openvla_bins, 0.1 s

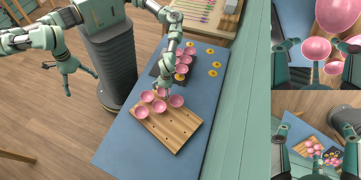R -263 -48 728, 8 53 84, 36 -80 48, 142, tips 0 -82 147, 71 41 147, -71 41 147. L 179 4 999, 8 54 84, 14 83 -54, 94, tips 0 55 146, 47 -28 147, -47 -28 147. Base. Camera 952, -8 -54 -84

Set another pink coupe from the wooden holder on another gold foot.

128 128 128 128 128 128 255 128 128 128 128 128 128 128 128 128 128 128 128 128 128 128 158 128 125 128 125 130 128 131 130 128 128 128 128
